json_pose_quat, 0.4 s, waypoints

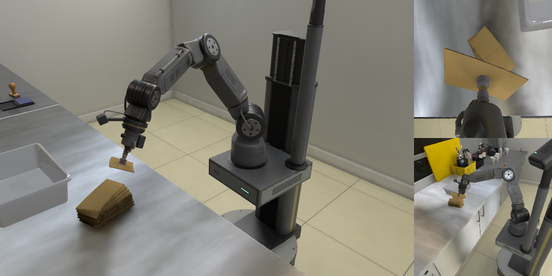R 632 70 136, 48 11 -87, 14 -99 -5, 0. Base. Camera 961 846 630, -56 -69 -45, -78 63 0
{"arm": {"position": [0.632, 0.070, 0.136], "rotation": [0.041, -0.965, -0.061, -0.252], "gripper": 0.000}, "base": [0.000, 0.000, 0.000]}

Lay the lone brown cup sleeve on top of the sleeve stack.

{"arm": {"position": [0.671, 0.061, 0.106], "rotation": [0.035, -0.990, 0.074, -0.116]}}
